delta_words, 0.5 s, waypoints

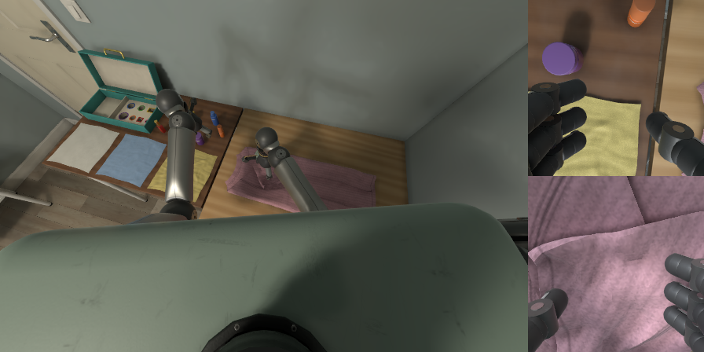R 6 726 361, -1 100 2, -28 -2 96, 74, tips 0 -47 145, 23 45 147, 0 45 146, -23 46 147. L -277 634 483, 6 97 23, 97 0 -25, 45, tips 0 33 144, 23 -31 146, 0 -31 146, -23 -31 146. Base. Head -4 66. Camera 787, 0 91 40, 100 0 0

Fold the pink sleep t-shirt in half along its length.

R right 0 open 1t500500500i500500500m500500500r500500500 L right 49 away 1 cw 3 open 1t500500500i500500500m500500500r500500500 B515513535 E499500
